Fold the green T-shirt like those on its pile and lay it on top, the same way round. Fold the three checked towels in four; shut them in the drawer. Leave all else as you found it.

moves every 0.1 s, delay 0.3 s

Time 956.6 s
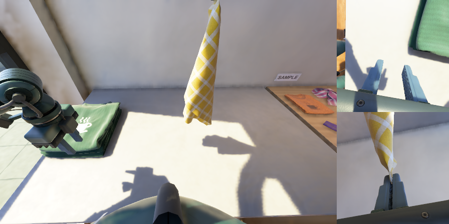C542 R524499350494567574400500492002e590500287 L425589309500600505502495600034e366549261 E500541

hold
hold
hold
hold
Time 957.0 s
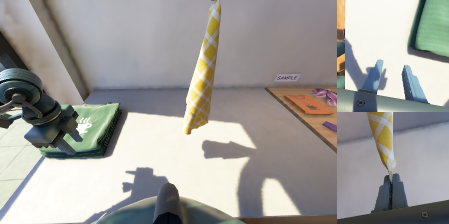C542 R524499350494567574400500492002e590500288 L425589310500600505502495600034e366549262 E500541

hold
hold
hold
hold
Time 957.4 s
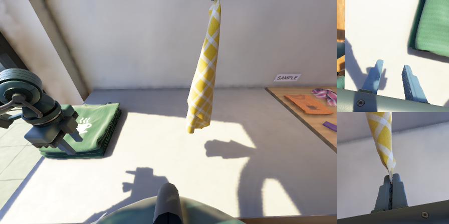C542 R524499350494567574400500492002e590500288 L425589310500600505502495600034e366549262 E500541

hold
hold
hold
hold
